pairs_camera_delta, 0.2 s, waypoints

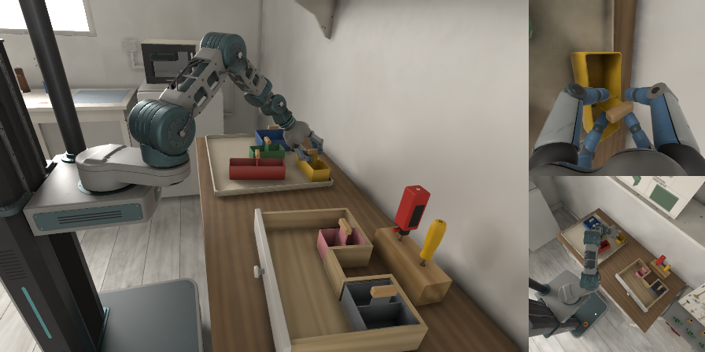R 190 -93 1131, 61 58 53, 71 -12 -69, 42, tips 0 -30 157, 31 0 158, 0 31 157, -31 0 157. Base. Camera 562, 5 -87 -49

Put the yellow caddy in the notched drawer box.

position x=+0 y=+0 z=+0 grip=-9 thumb thumb_x=+0 thumb_y=+4 thumb_z=+0 index index_x=-5 index_y=+0 index_z=+0 middle middle_x=+0 middle_y=-5 middle_z=+0 ring ring_x=+5 ring_y=+0 ring_z=+0 | base forward=+0 left=+0 turn_left=+0.0
